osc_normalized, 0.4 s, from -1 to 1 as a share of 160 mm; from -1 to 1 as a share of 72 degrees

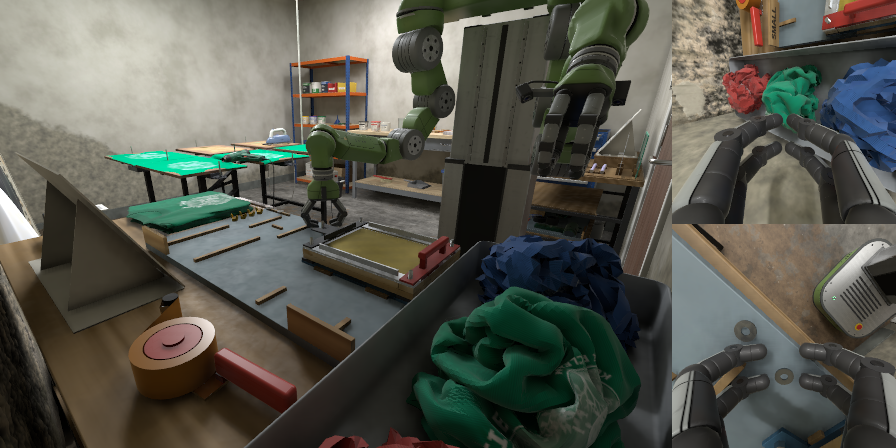R 396 -299 16, -1 0 -100, -71 70 1, 31, tips 18 -24 130, 18 23 130, -18 23 130, -18 -24 130. L 533 274 281, 64 0 -77, -77 0 -64, 3, tips 18 10 147, 18 -9 147, -18 -9 147, -18 9 147. Base. Camera 1073 334 356, -71 -62 -33, -65 76 -1

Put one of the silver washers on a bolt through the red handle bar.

[-0.001, -0.001, -0.007, 0.000, 0.000, 0.000, 0.80, 0.000, 0.068, -0.001, 0.000, -0.062, -0.001, 0.000, -0.064, -0.002, 0.000, 0.063, -0.003, 0.000, 0.000, 0.000, 0.000, 0.000, 0.000, 0.95, 0.000, 0.000, 0.000, 0.000, 0.000, 0.000, 0.000, 0.000, 0.000, 0.000, 0.000, 0.000, 0.000, 0.000, 0.000]
